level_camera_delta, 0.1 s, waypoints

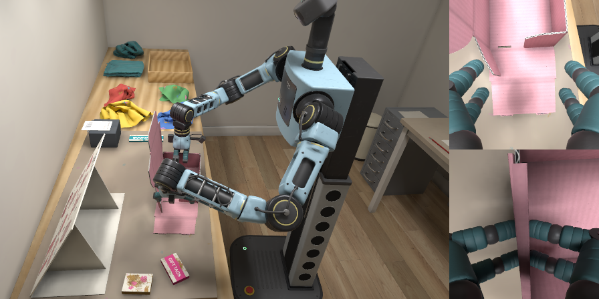R -107 828 1100, 1 100 -1, 0 -1 -100, 2, tips 19 -10 106, 19 9 106, -19 10 107, -19 -9 106. L -95 742 809, 1 82 57, 100 0 -2, 88, tips 18 52 131, 19 -52 131, -19 -52 131, -19 52 131. Base. Camera 1669, 5 57 82, 100 -8 0

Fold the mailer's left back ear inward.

R500507500500501499498t500512492i500483484m500483485r500517484 L502504485515500499501t500500500i500500500m500500500r500500500 B500500500
